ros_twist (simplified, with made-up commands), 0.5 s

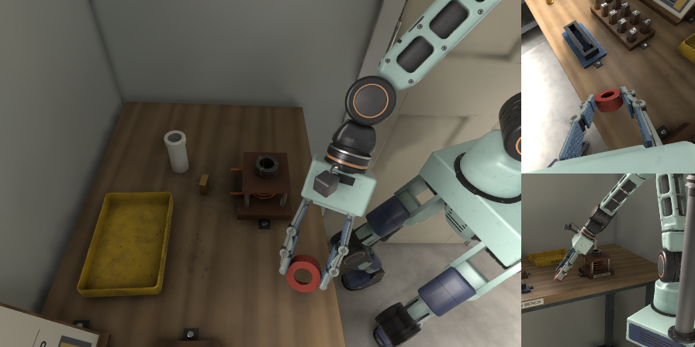R 517 49 65, 40 40 -83, 74 -67 4, 55. Camera 702 217 561, -29 -58 -76, -92 38 6

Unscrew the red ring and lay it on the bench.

twist: {linear: {x: -0.006, y: -0.007, z: -0.028}, angular: {x: 0.33, y: -0.24, z: -0.09}}
gripper: {position: 0.049}
